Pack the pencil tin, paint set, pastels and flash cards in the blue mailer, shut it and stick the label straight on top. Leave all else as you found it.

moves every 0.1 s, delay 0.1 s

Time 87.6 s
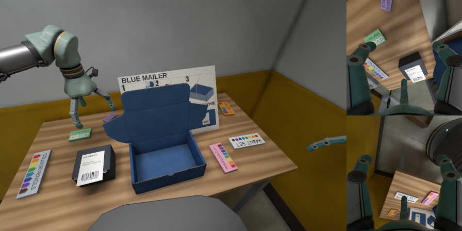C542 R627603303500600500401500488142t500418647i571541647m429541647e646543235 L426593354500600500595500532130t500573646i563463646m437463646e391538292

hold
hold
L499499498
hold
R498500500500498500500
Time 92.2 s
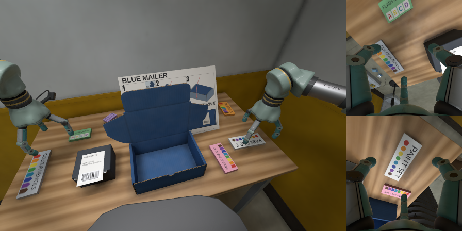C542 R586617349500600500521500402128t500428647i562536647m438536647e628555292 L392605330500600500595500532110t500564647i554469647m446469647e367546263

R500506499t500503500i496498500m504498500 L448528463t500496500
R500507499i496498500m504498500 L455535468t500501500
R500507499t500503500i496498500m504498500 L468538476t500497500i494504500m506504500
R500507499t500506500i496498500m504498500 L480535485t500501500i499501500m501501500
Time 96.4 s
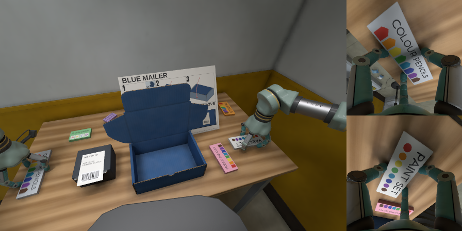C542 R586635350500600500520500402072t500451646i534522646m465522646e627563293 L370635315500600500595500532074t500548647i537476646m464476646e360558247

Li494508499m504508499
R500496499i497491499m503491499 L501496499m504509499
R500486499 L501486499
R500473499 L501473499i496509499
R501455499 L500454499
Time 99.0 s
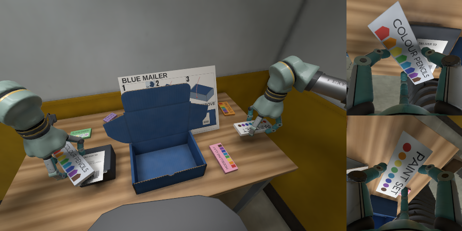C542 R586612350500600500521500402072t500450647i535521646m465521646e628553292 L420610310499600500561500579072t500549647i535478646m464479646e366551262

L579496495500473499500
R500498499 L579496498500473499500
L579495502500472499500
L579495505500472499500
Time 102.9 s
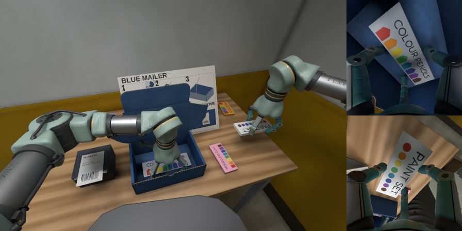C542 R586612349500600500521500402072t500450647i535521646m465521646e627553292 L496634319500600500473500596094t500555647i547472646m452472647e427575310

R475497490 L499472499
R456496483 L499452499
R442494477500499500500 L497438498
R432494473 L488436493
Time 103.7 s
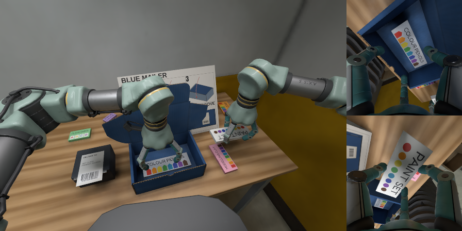C542 R556610338500600500523500403072t500450647i535521646m465521646e618552302 L489609316500600500474500596094t500555647i547472646m452472647e421558310

R425493472500499501500 L429499467
R425494473500498501500 L427502472
R425494474 L425503480
R425494475 L424503492
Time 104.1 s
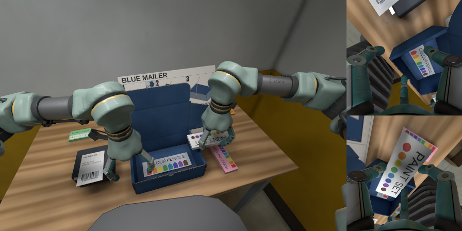C542 R534608330500600500524500403072t500450647i535521646m465521646e604552313 L468608306500600500473500596094t500555647i547472646m452472647e401557301

R425494476500499500500 L424503505500499500500
R426496477500498500500 L427503519e448499449
R430503479 L431502531
R443520483 L437502542
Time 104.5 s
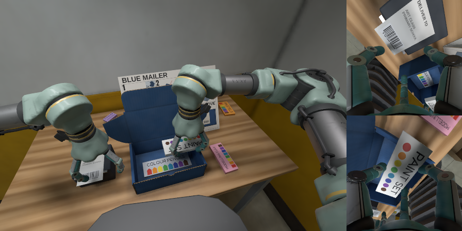C542 R511607323500600500525500403072t500450647i535521646m465521646e583552323 L445610309501600500473500596094t500555647i547472646m452472647e381557285

R460539487 L441501550
R478554492 L445501555
R491558496 L446501556
R497548498 L447501557
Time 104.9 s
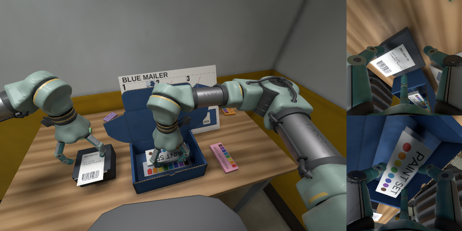C542 R498618320501600500526500403072t500450647i535521646m465521646e568559327 L427610324501600500473501596094t500555647i548472646m452472647e375555277

R500534498 L447501557t500501500i501500500
R500519499 L447501557
Rt500510499i498495500m502495500 L447502557
Rt500503500i500498500m500498500 L451510554
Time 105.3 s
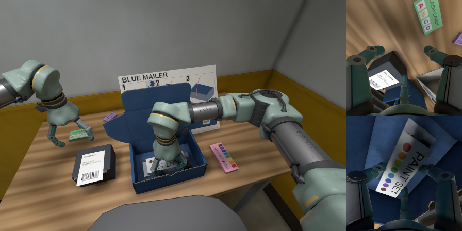C542 R497630319500600500526500403072t500450647i535521646m465521646e567568326 L408611344501600500473501596095t500556647i548472646m452472647e377553280

Rt500499500i501500500m499500500 L456519549
Rt500498500i502501500m498501500 L468527537
Rt500500499i501500500m499500500 L480531523
Rt500499500i502501500m498501500 L491524511
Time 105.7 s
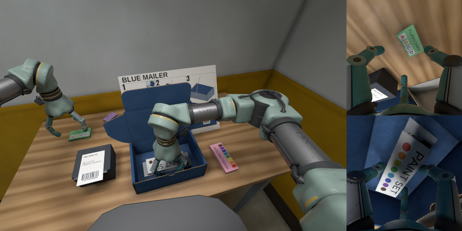C542 R497630319500600500526500403076t500447647i536522646m464522646e567568326 L396617356501600500473501596095t500556647i548472646m452472647e383555286

Rt500494500i508504500m492504500
Rt500491500i512506500m489506500 L500504501
Rt500495500
Rt500501500
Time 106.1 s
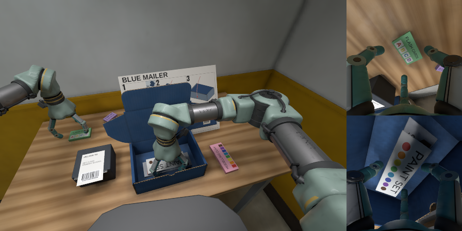C542 R497630319500600500526500403095t500440646i546527646m454527646e567568326 L394622358500600500473500596095t500556647i548472646m452472647e385558288

Rt500504500
hold
Rt500502500
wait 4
L503498499
hold
hold
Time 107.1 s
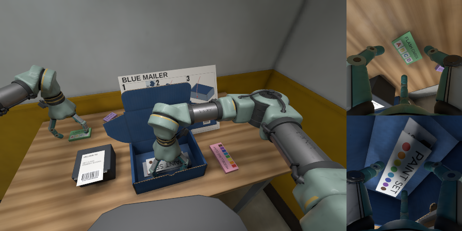C542 R497630319500600500526500403095t500444646i548528646m453528646e567568326 L395622358500600500473500596095t500556647i548472646m452472647e385559288

hold
R501499499
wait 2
R501488499 L501508499
R501475499 L500518499i499501500m501501500
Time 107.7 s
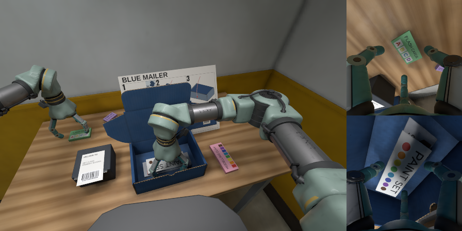C542 R497630319500600500526500403095t500444646i548528646m453528646e567568326 L395622359500600500473500596095t500556647i548472646m452472647e385559288

R502455499 L500528499t500496500i494504500m506503500
R505441500 L500531499t500497500i497502500m503502500
R518439501500498500500 L501525499i496502500m503502500
R533445503500496500500i501500500m499500500 L501516499t500494500i492504500m507504500
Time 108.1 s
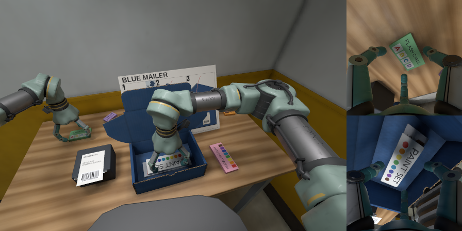C542 R498617320500600500526500403095t500444646i548528646m453528646e568561326 L395631359500600500473500596088t500553647i545475646m455474647e385563288

R551459506500495500500 Lt500497500i498501500m502501500
R564472509500494500500t500499500m498500500 L502502499t500496500i498501500m503501500
R571481510500493500500 Li497502500m503502500
R574485510499492500500i501501500 Lt500494499i492505499m508505499
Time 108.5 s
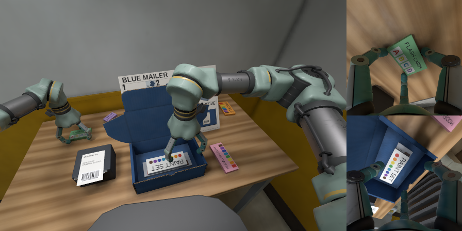C542 R516604322500600501532501405096t500444646i548528646m451528646e586549322 L395634359500600500473500596079t500548647i540477646m459476647e386565289

R575486511500492500500 Lt500497500i498501500m502502500
R576487510499492500500t500499500i501501500m499501500 Li499501500m502501500
R576487510500493500500 Lt500494499i496503499m504503499
R576487510500493499500t500499500i501500500 Lt500490498i491507498m509506498
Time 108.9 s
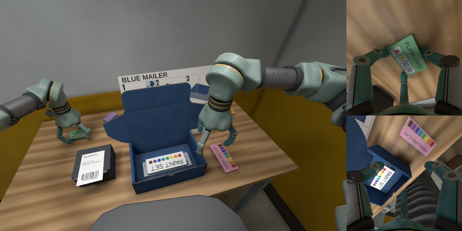C542 R536601326499600500539501408098t500443646i549529646m451528646e602546314 L395634359500600500473500596073t500547647i537478646m462478646e386565289

R576487511500493499500 Lm509507498
R575487511500492499500t500499500i501500500m499501500 Lt500488498i490508498m509508498
R575487510500492500500 L500498499i494507499m506508499
R573487510500492500500 L500496499t500489499i497507500m505509499
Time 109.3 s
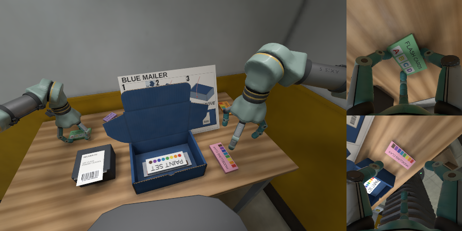C542 R562596330499600500547500412100t500442646i550529646m450529646e624544296 L395634359500600500473500596064t500546646i530479645m469479646e385565289

R564488508500493500500 L500486499i499508499m502508499
R551491506 L500472499
R532494503500497499500 L500454499
R517496502 L500442499t500488498i499508499m501508499
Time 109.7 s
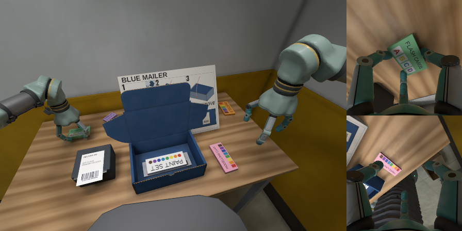C542 R578594332499600500552501415100t500442646i550529646m450529646e631544287 L394630359500600500473500596064t500547647i530480646m469480646e385564289

R506497500 L500442498
L500451498i500508499m500509499
L500468498499500500500
L500482499
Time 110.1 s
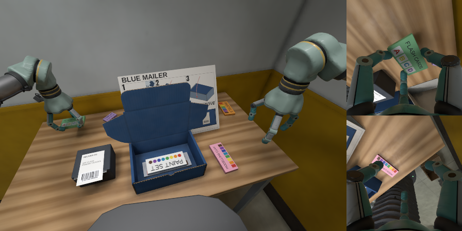C542 R581593333500600500553500415100t500442646i550529646m450529646e632544285 L394613359500600501473499596064t500548647i531481646m468480646e384554288

Li501508499m500508499
L500497499
hold
hold
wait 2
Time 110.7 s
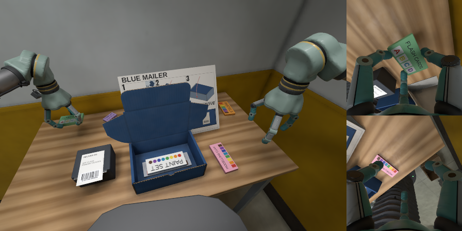C542 R581593333500600500553500415100t500442646i550529646m450529646e632543285 L394611359500600500473500596065t500548647i531481645m468481646e385552289

L499499499
hold
R500499499
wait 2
B500499504
B500495515
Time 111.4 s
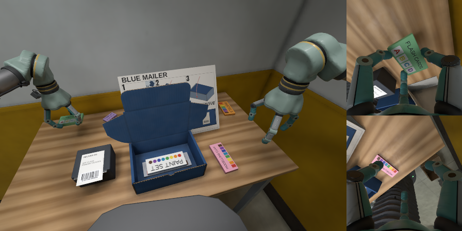C542 R581593333500600500553500415100t500442646i550529646m450529646e632544285 L394611359500600500473500596065t500548647i531481645m468481646e385552289

B499490531
L500498498 B499484546
B499480558
B500477567
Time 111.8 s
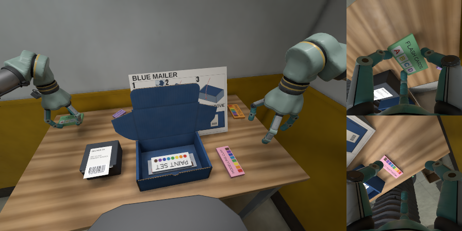C542 R581593333500600500553500415100t500442646i550529646m450529646e632544285 L394611359500600500473500596065t500548647i531481645m468481646e385552289

B500476571
B500476571
B499478567
B499481559
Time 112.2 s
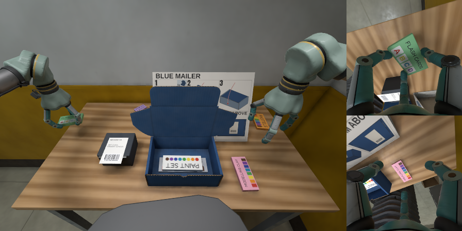C542 R581594333500600500553500415100t500442646i550529646m450529646e632543282 L394611359500600500473500596065t500548647i531481645m468481646e385552291

B499485547
B500489532
B500495516
hold
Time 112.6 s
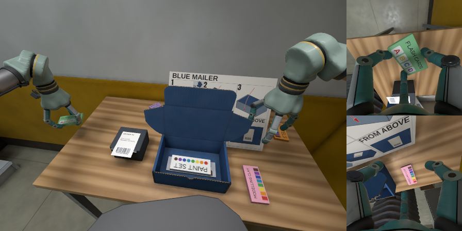C542 R581593333500600500553500415100t500442646i550529646m450529646e632544284 L394611359500600500473500596065t500548647i531481645m468481646e384552289

hold
hold
hold
hold
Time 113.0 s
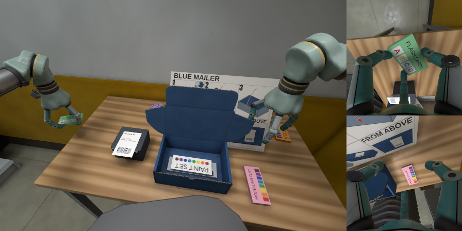C542 R581593333500600500553500415100t500442646i550529646m450529646e632544285 L394611359500600500473500596065t500548647i531481645m468481646e385552288

R510499503500497500500
R522499507500493500500
R539499514500488500500
R553499519500484500500
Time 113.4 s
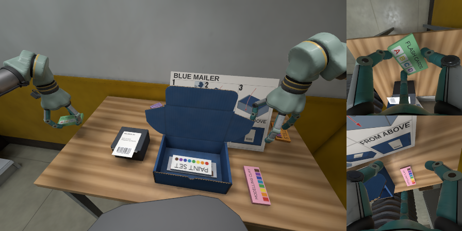C542 R584593334500600500556500417100t500442646i550529646m450529646e633544284 L394611359500600500473500596065t500548647i531481645m468481646e385552288

R563499523500481500500
R568500525500479500500
R569502526501478499500
R568505528501477499500
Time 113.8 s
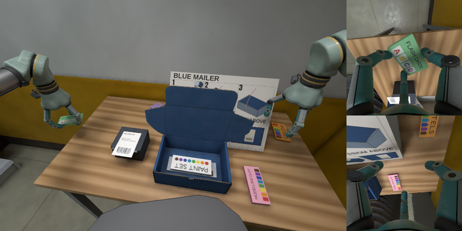C542 R603594342499600499571500430100t500442646i550529646m450529646e635544280 L394611359500600500473500596065t500548647i531481645m468481646e385552288

R564511531501476499500
R559518534501476499500
R550529537501476499500
R541538538501477499500
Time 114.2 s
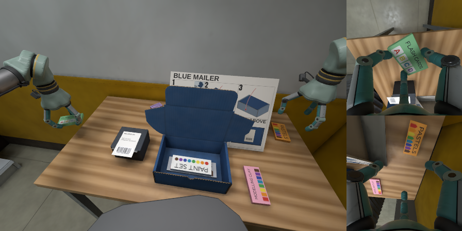C542 R623598352499600499586500450100t500442646i550529646m450529646e634544281 L394611359500600500473500596065t500548647i531481645m468481646e385552289

R530549536501480499500
R521555531501483499500
R513553521
R507545513501493499500
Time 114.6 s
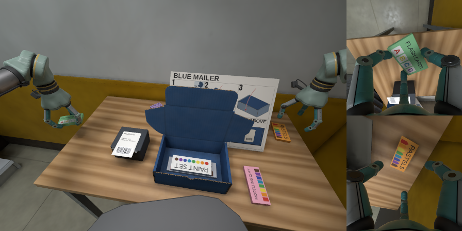C542 R633613362500600499595500469100t500442646i550529646m450529646e628548291 L394611359500600500473500596065t500548647i531481645m468481646e385552288

R502529505
hold
hold
hold
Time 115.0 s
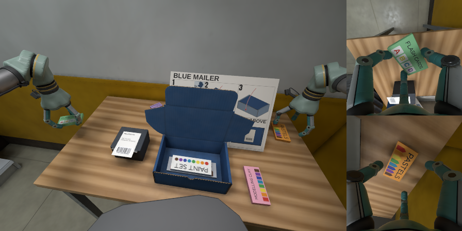C542 R634622365500600500596500473100t500442646i550529646m450529646e625554295 L394611359500600500473500596065t500548647i531481645m468481646e384552288

R499499499
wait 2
R498508499
R497518499t500501500m501499500
R496528499
